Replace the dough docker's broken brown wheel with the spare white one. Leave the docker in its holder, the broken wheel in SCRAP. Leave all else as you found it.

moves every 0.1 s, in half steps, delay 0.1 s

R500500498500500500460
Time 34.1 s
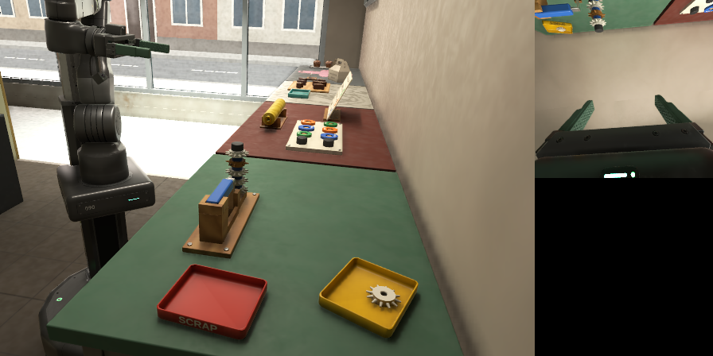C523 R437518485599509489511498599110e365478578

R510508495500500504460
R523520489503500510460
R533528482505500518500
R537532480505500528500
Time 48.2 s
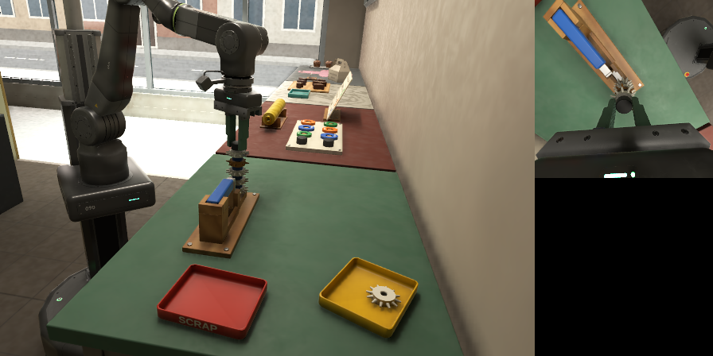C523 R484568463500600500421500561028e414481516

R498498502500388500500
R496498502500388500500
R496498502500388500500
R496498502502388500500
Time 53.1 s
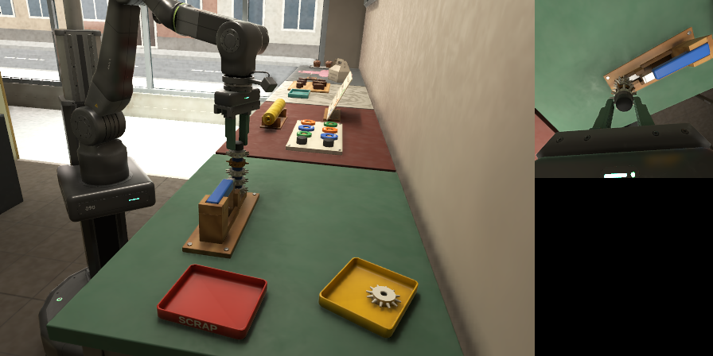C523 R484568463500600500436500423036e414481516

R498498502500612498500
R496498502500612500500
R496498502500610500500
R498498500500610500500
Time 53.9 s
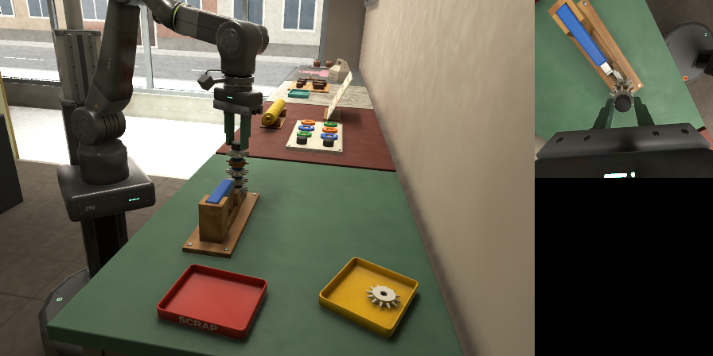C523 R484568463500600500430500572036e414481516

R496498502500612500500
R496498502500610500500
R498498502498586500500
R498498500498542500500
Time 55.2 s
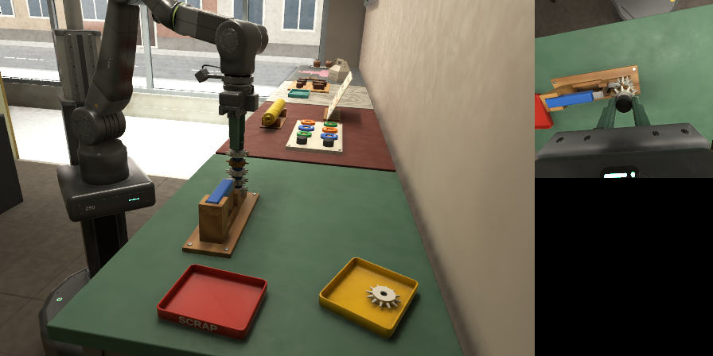C523 R484568463500600500525500597028e414481516

R498498502500476500492
R498498502500430500500
R498498502500398500500
R498498500500390500500
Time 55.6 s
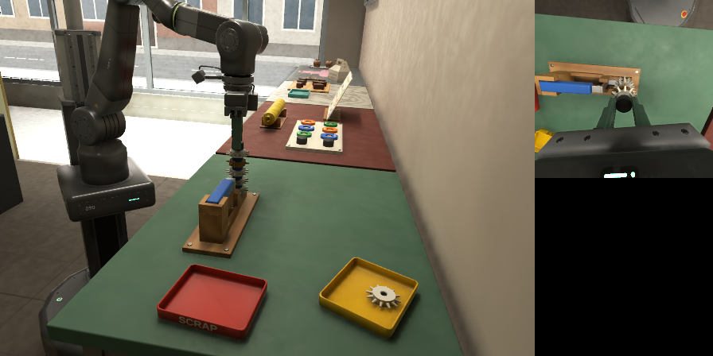C523 R484568463500600500491500600027e414481516

R498498500500390500500
R496498500500388500500
R496498500500388500500
R498498500500388500500
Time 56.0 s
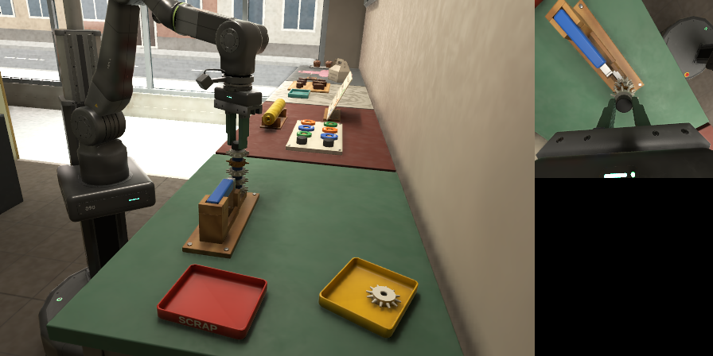C523 R484568463500600500420500560027e414481516

R498498500500388500500
R498498502500388500500
R498500502500390500500
R498500500500390500500
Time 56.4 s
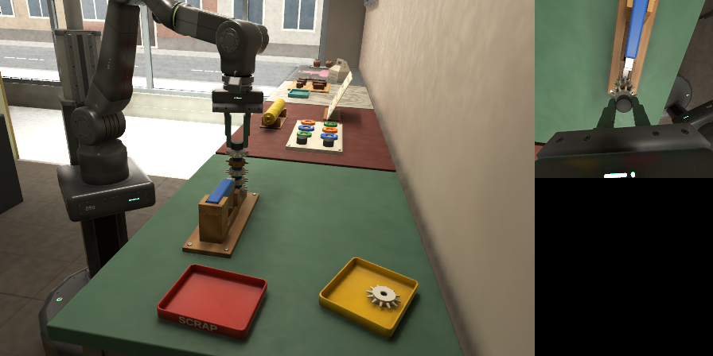C523 R484568463500600500402500481027e414481516

R496500500500388500500
R496500500500388500500
R496500500500388500500
R498500500500388500500
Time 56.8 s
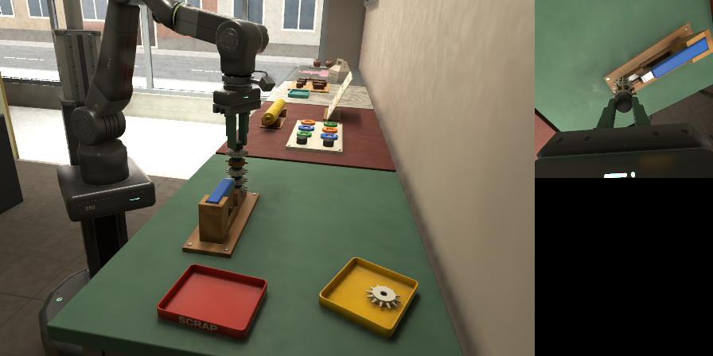C523 R484567463500600500448500415027e414481516

R498500500500388500500
R498500500500388500500
R498500500500388500500
R496500500500388500500
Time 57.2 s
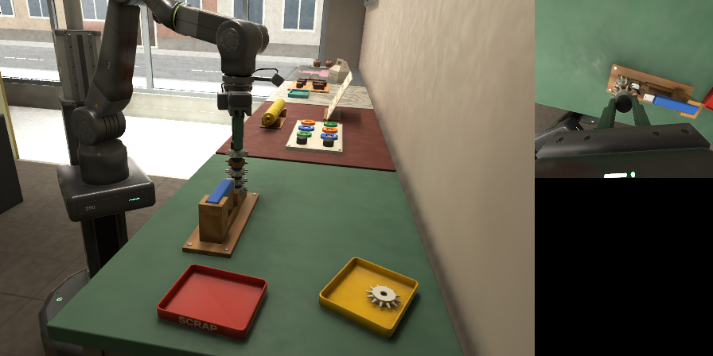C523 R484567463500600500529500404027e414481516

R496500500500388500500
R498500500500388500500
R498500498500390500500
R498500498500390500500
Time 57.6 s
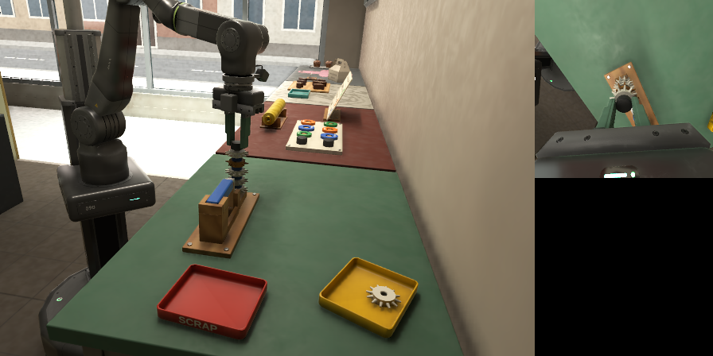C523 R484567463500600500591500458027e414481516

R498500498500388498500
R498500498500388498500
R496500498500388500500
R498500498500388500500
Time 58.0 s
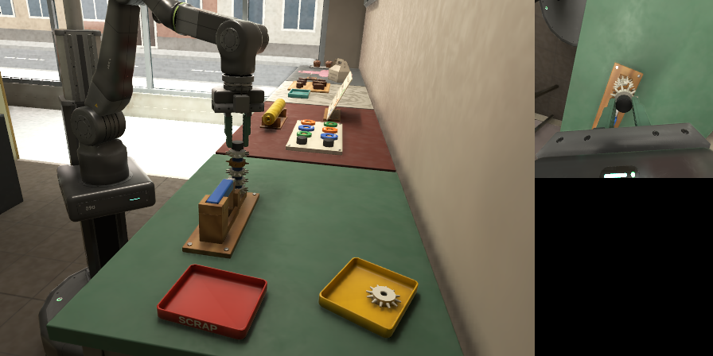C523 R484567463500600500592500539027e414481516

R498500498500414500500
R498500498500458500500
hold
hold
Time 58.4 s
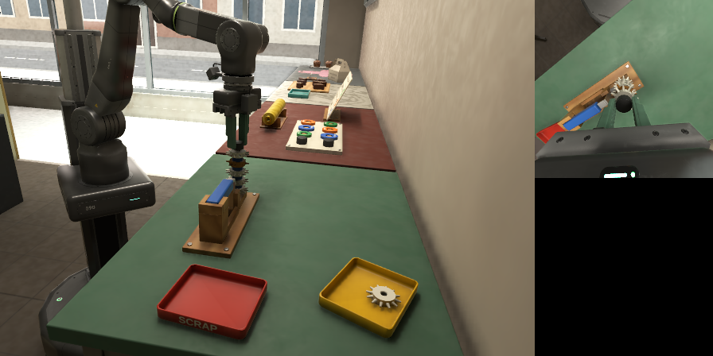C523 R484567463500600500562500578027e414481516

R498500500500500498510
R498500500500500498508
R498500500500502500500
hold
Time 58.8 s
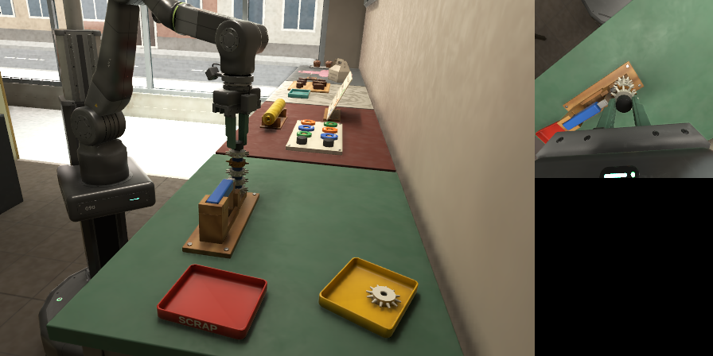C523 R484567463500600500562500578027e414481516

hold
hold
R498498500500508500500
R498498500500546500500
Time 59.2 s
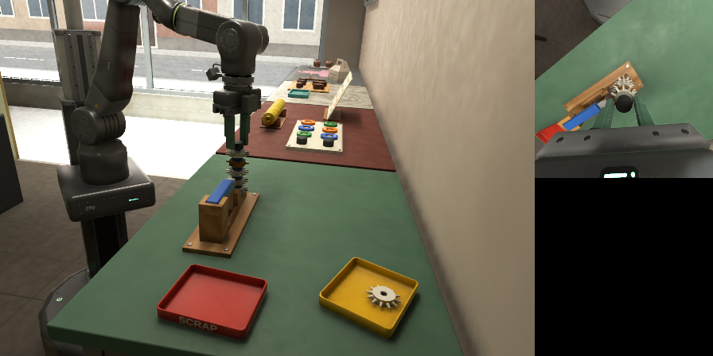C523 R484568462500600500563500578035e414481516

R498498500500588500500
R496498500500608498500
R496498502500610500500
R498498502500612500500
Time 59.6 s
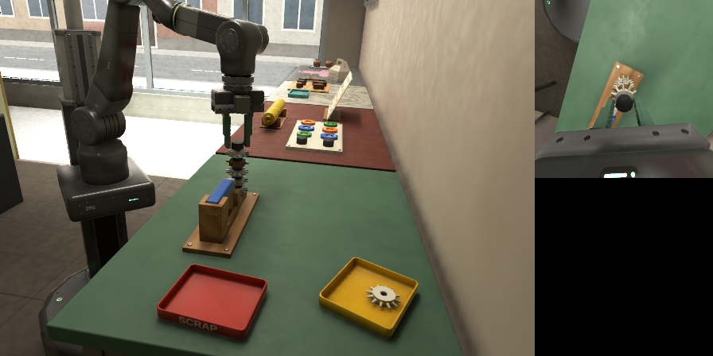C523 R484568462500600500597500524035e414481516

R500498500500612500500
R498498500500612500500
R496498500500612500500
R496498502500610500500
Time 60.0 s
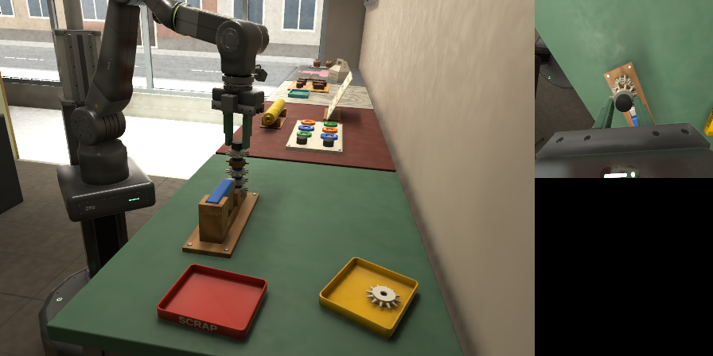C523 R484567462500600500583500444035e414481516

R498498502500610500500
R498498502500612500500
R498498500500612500500
R498498500500612500500
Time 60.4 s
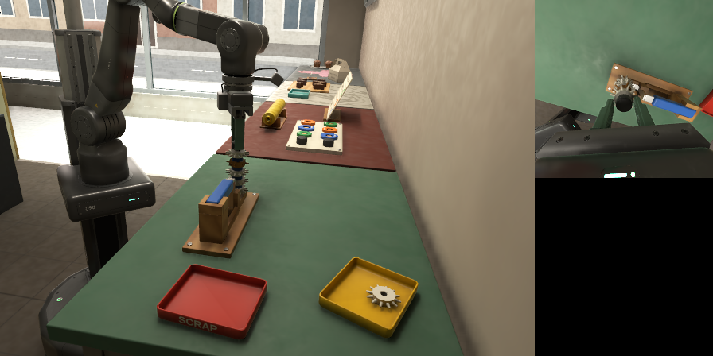C523 R484567462500600500514500401035e414481516

R498498500500612500500
R496498500500612500500
R496498502500610500500
R498498502500610498500
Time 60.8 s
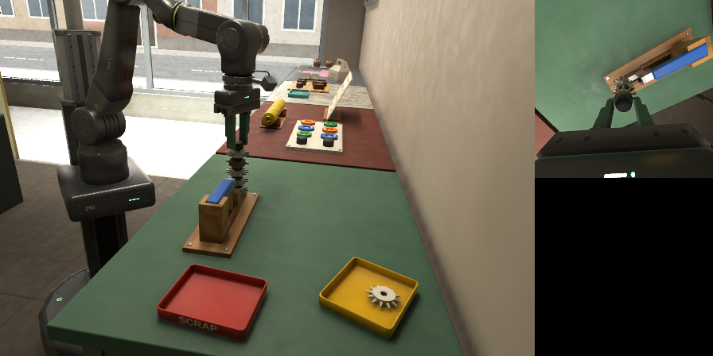C523 R484567462500600500436500423035e414481516

R498498500500612498500
R498498500500612500500
R498498500500612500500
R498498502500612500500
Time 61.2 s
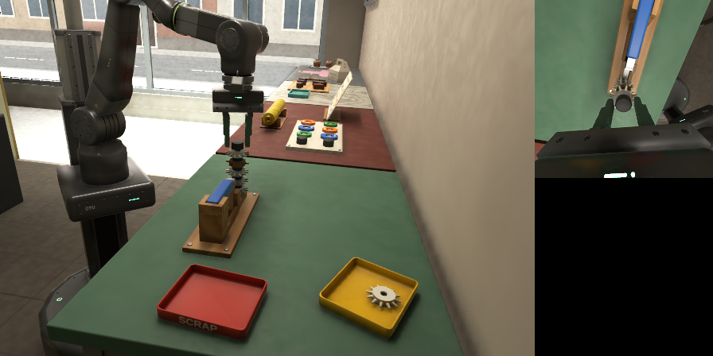C523 R484567462500600500400500496035e414481516

R496498502500612500500
R498498500500610498500
R498500500500610498500
R496498500500612500500
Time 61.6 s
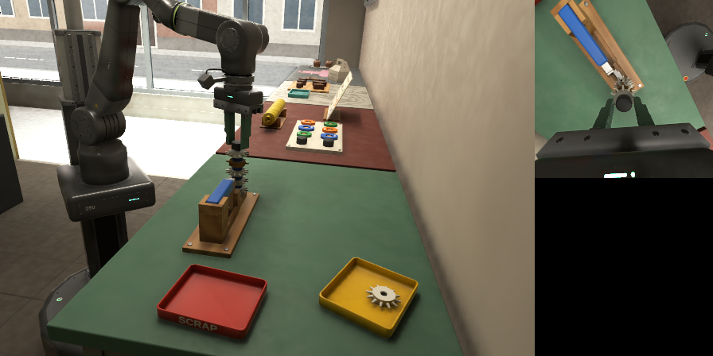C523 R484567462500600500430500571035e414481516

R496498502500612500500
R498498502500612500500
R498498500500604500500
R498498500500564500500
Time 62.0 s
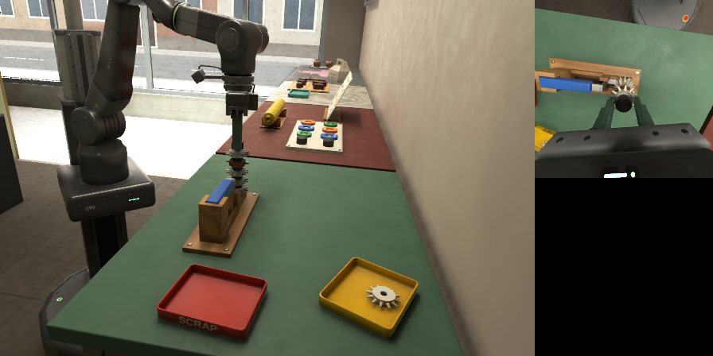C523 R484567462500600500506500600035e414481516

R498498500500524498500
hold
hold
R498498502500498500486
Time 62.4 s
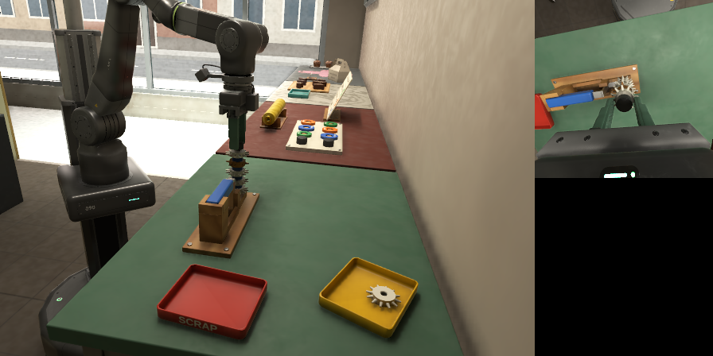C523 R484567462501600500525500597035e414481516

hold
hold
hold
R496498500500492500500
R496498500500454500492
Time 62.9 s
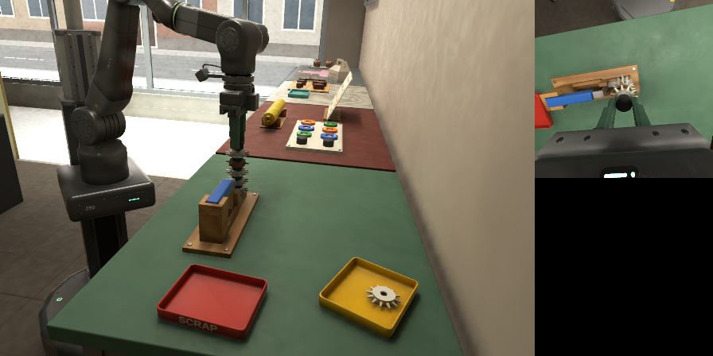C523 R484567462500600500525500597028e414481516

R498498500500412500500
R498498500500392500500
R498500500500390500500
R496500500500390500500
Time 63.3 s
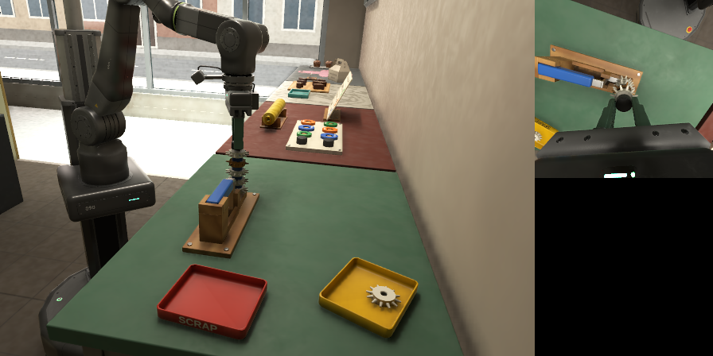C523 R484567462500600500471500596028e414481516

R496500500500388500500
R498500500500388500500
R498500500500388500500
R498500500500388500500
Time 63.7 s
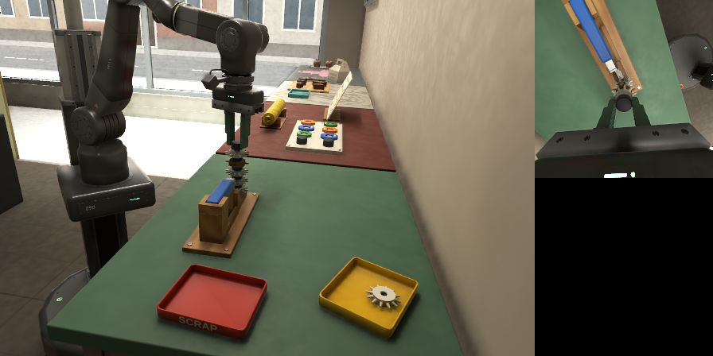C523 R484567462500600500410500543028e414481516

R498500500500388498500
R498500500500388498500
R498500500500388500500
R498500500500388500500
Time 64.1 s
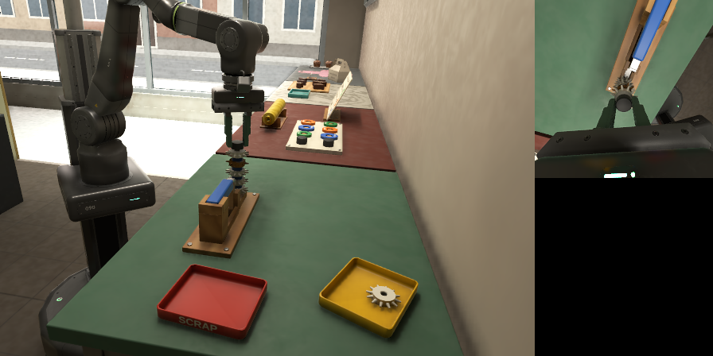C523 R484567462500600500408500461028e414481516

R498500500500388500500
R496500500500388498500
R496500500500390498500
R498500500500390500500
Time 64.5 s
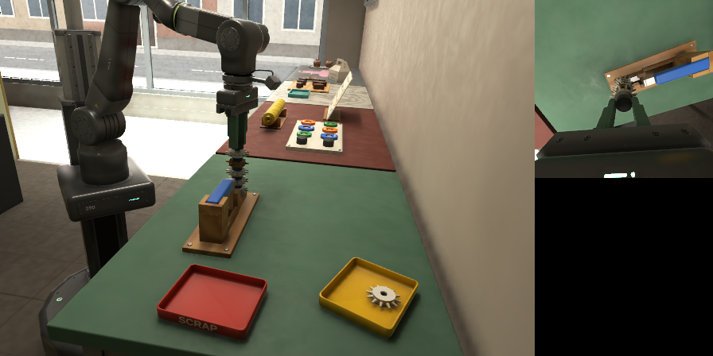C523 R484567462500600500467500405028e414481516

R498500500500388500500
R498500500500388500500
R498500500500388500500
R498500500500388500500
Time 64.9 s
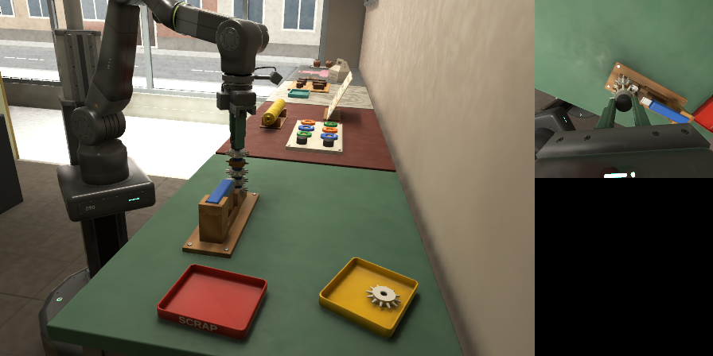C523 R484567462500600500548500412028e414481516

R498500500500388500500
R498500502500388500500
R498500502500388500500
R496500500500390498500
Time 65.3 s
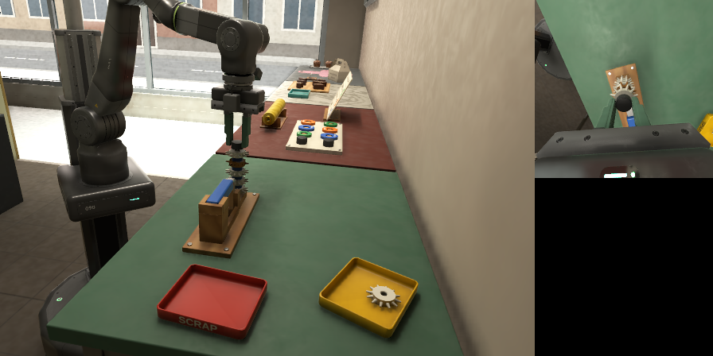C523 R484567462500600500597500477028e414481516

R496500500500390500500
R498500500500388500500
R498500500500396500500
R498492500500434500500
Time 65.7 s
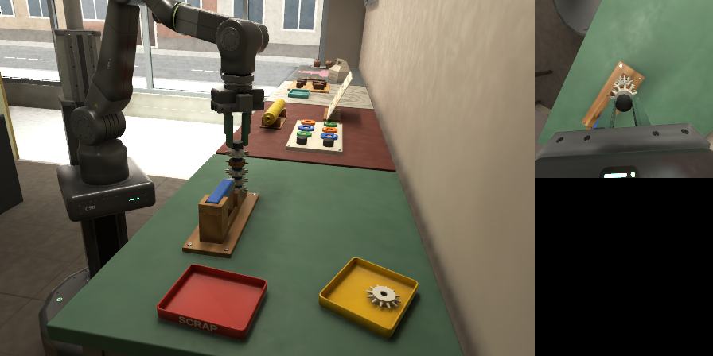C523 R484567462500600500582500557028e414481516

R498486502
R498486502
R496490500
hold
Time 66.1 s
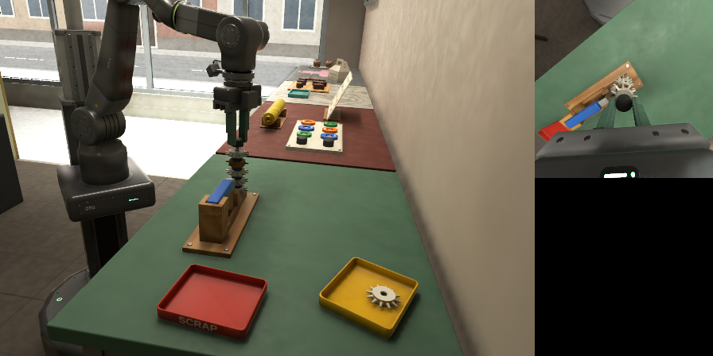C523 R484565463500600500562500578028e414480517

R498496500
hold
hold
R516496495500506500500
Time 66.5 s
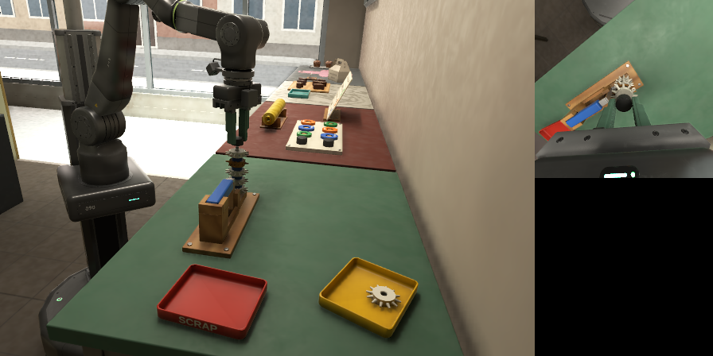C523 R484565462500600500563500578028e413480517

R531494486500514500500
R541500484500524500500
R543506482500534500500
R545510482500538498500
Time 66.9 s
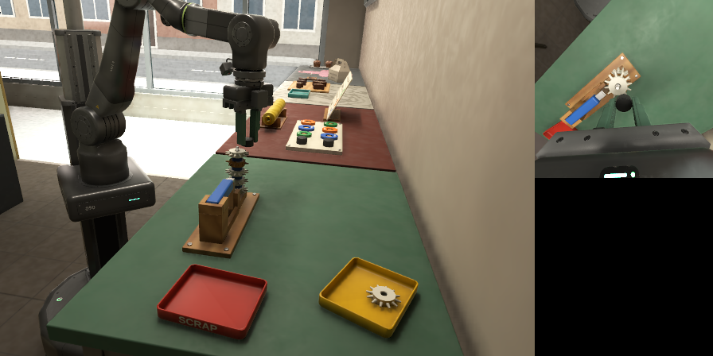C523 R492565460500600500573501569028e419483514

R543512482500538498500
R543512484500538500500
R543512484500538500500
R541514484500538500500
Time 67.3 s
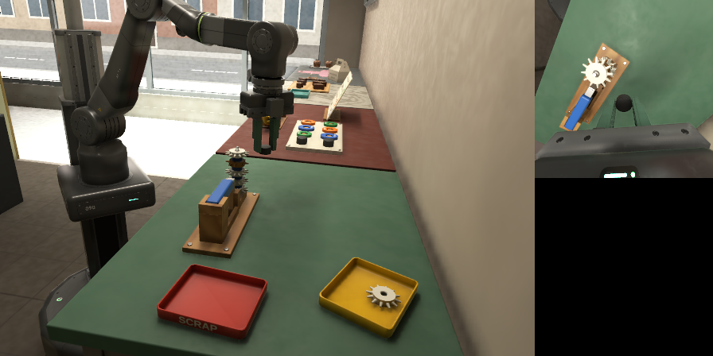C523 R502567456499600500589501545028e428490510

R539518484500538498500
R537524484500538498500
R533530486500538500500
R529534488500538500500
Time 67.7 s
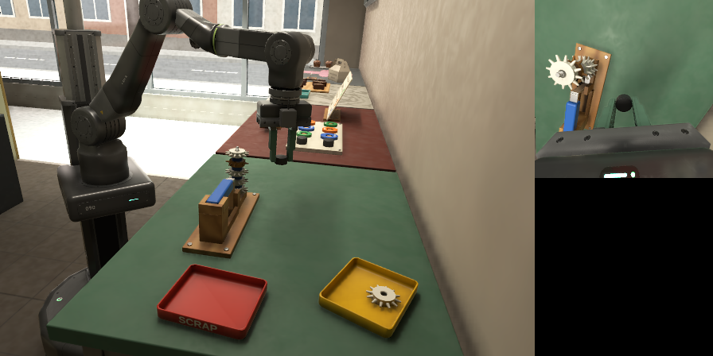C523 R511572452500600500598500517028e436497506

R527538489500540500500
R522540491500540498500
R518544493498538498500
R514544495498538500500
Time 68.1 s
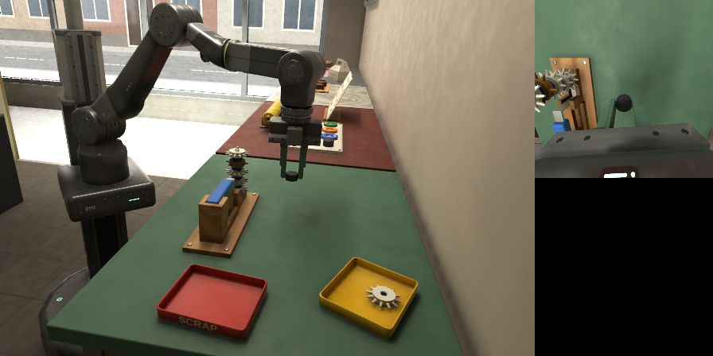C523 R517581450500600500599500487028e443504503

R512546495500538500500
R508548496500538500500
R504548498500536500500
R502554500500532498500
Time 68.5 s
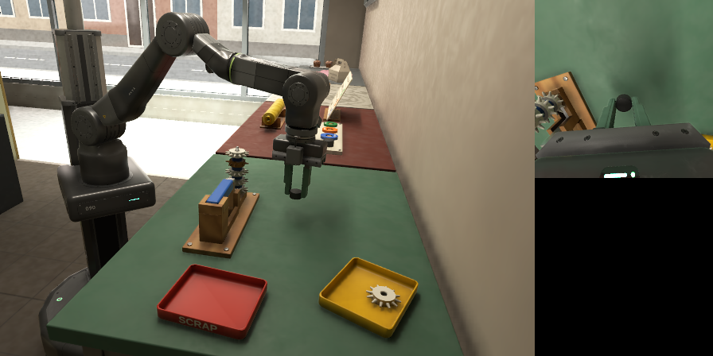C523 R519592448499600500591500460028e447509501

R500554500500524498500
R500542500500512500500
R498526500500504500500
R498512500
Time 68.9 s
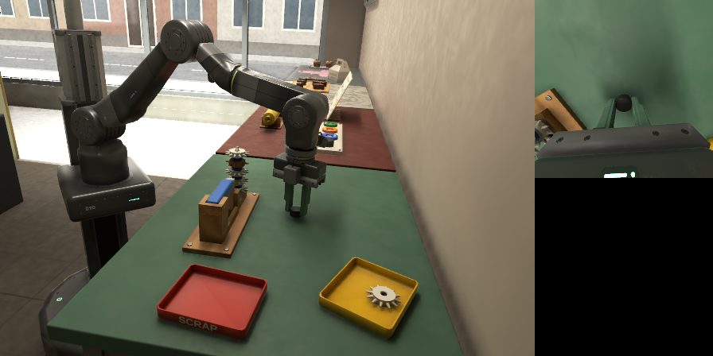C523 R520603448500600500585500447028e449513500

R496504500
hold
hold
R498504500500500500539
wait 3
